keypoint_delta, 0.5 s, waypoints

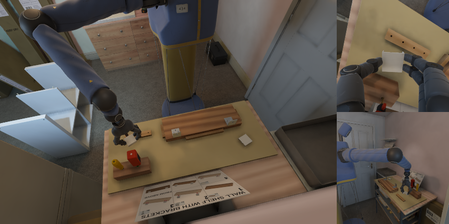R -281 812 382, 0 100 0, 83 0 57, 49, tips 0 -37 176, 15 35 178, -15 35 178. Camera 914, -6 82 57, 100 7 0

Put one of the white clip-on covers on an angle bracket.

R551477532537500491462500514t500521494i500482496m500482496
